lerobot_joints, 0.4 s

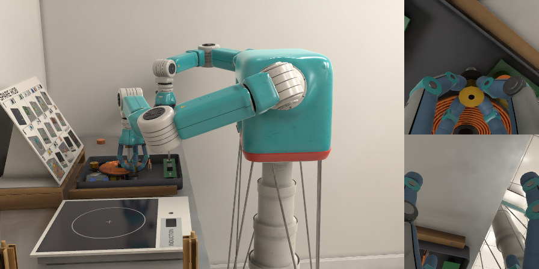R joints 71 76 -69 121 -88 83 82, 391 -300 927, -1 1 -100, -93 37 1, 126, tips 0 -73 123, 72 0 123, 0 72 123, -72 0 123. L joints 69 24 -59 88 -111 100 159, 458 62 868, 0 2 -100, 4 100 2, 20, tips 0 16 123, 17 0 123, 0 -17 122, -17 0 123. Torso joints 422. Base. Camera 215 1383 1296, 2 -97 -24, -100 -2 0
{"right_j1.pos": 71.0, "right_j2.pos": 76.2, "right_j3.pos": -68.5, "right_j4.pos": 121.2, "right_j5.pos": -88.2, "right_j6.pos": 83.3, "right_j7.pos": 81.7, "right_grip.pos": 100, "right_thumb_x.pos": 0.0, "right_thumb_y.pos": -72.6, "right_thumb_z.pos": 123.2, "right_index_x.pos": 72.4, "right_index_y.pos": 0.0, "right_index_z.pos": 123.3, "right_middle_x.pos": 0.0, "right_middle_y.pos": 72.4, "right_middle_z.pos": 123.3, "right_ring_x.pos": -72.4, "right_ring_y.pos": 0.0, "right_ring_z.pos": 123.3, "left_j1.pos": 68.6, "left_j2.pos": 23.8, "left_j3.pos": -59.1, "left_j4.pos": 87.8, "left_j5.pos": -110.9, "left_j6.pos": 99.8, "left_j7.pos": 158.7, "left_grip.pos": 16, "left_thumb_x.pos": 0.0, "left_thumb_y.pos": 16.3, "left_thumb_z.pos": 122.7, "left_index_x.pos": 16.7, "left_index_y.pos": 0.0, "left_index_z.pos": 122.7, "left_middle_x.pos": 0.0, "left_middle_y.pos": -17.2, "left_middle_z.pos": 122.2, "left_ring_x.pos": -16.8, "left_ring_y.pos": 0.0, "left_ring_z.pos": 122.7, "t1.pos": 421.9, "forward.pos": 0.0, "left.pos": 0.0, "turn_left.pos": 0.0}

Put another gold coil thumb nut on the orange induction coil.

{"right_j1.pos": 71.0, "right_j2.pos": 76.2, "right_j3.pos": -68.5, "right_j4.pos": 121.2, "right_j5.pos": -88.2, "right_j6.pos": 83.3, "right_j7.pos": 81.7, "right_grip.pos": 100, "right_thumb_x.pos": 0.0, "right_thumb_y.pos": -72.5, "right_thumb_z.pos": 123.2, "right_index_x.pos": 72.3, "right_index_y.pos": 0.0, "right_index_z.pos": 123.3, "right_middle_x.pos": 0.0, "right_middle_y.pos": 72.3, "right_middle_z.pos": 123.3, "right_ring_x.pos": -72.3, "right_ring_y.pos": 0.0, "right_ring_z.pos": 123.3, "left_j1.pos": 69.0, "left_j2.pos": 24.2, "left_j3.pos": -60.6, "left_j4.pos": 87.9, "left_j5.pos": -110.4, "left_j6.pos": 98.5, "left_j7.pos": 149.5, "left_grip.pos": 4, "left_thumb_x.pos": 0.0, "left_thumb_y.pos": -1.6, "left_thumb_z.pos": 111.8, "left_index_x.pos": -7.3, "left_index_y.pos": 5.0, "left_index_z.pos": 108.7, "left_middle_x.pos": 0.0, "left_middle_y.pos": 5.2, "left_middle_z.pos": 108.9, "left_ring_x.pos": 7.3, "left_ring_y.pos": 5.0, "left_ring_z.pos": 108.7, "t1.pos": 421.9, "forward.pos": -0.1, "left.pos": 0.0, "turn_left.pos": 0.0}
